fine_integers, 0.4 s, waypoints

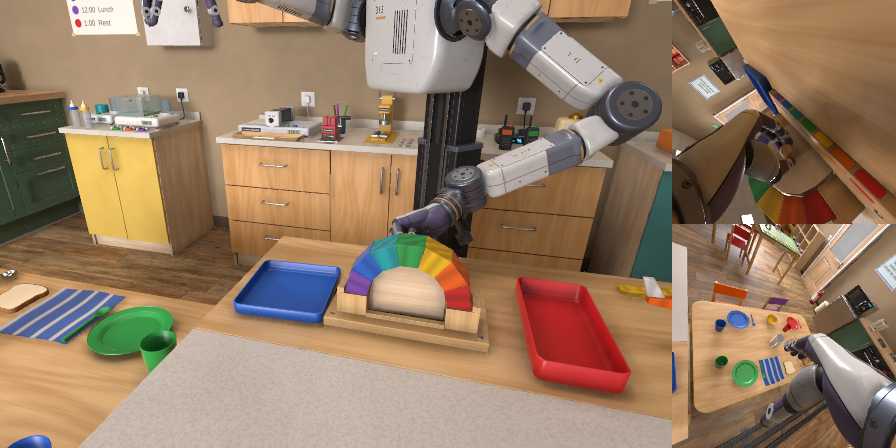R 625 7 458, 0 0 -100, 100 0 0, 96, tips 15 -12 123, 21 106 124, 4 106 125, -13 107 122, -28 104 102. L 410 419 59, 65 70 -30, -65 72 26, 15, tips 15 -32 124, 24 -63 125, 5 -61 124, -10 -41 58, -21 -40 53. Base. Camera 846 866 400, -50 -78 -38, -84 54 0
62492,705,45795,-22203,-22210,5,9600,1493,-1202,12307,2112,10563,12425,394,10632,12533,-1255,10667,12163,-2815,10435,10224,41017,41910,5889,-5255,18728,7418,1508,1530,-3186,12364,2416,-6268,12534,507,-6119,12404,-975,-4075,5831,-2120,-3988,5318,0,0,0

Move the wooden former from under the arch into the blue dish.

62494,703,45765,-22201,-22212,3,9600,1492,-1200,12307,2112,10562,12425,393,10631,12533,-1256,10666,12164,-2816,10434,10224,38728,39820,5919,-5239,18734,7421,27,1738,-5224,11615,2200,-4981,12134,609,-5278,12062,-1021,-4251,5582,-2132,-4127,5109,24,-32,2
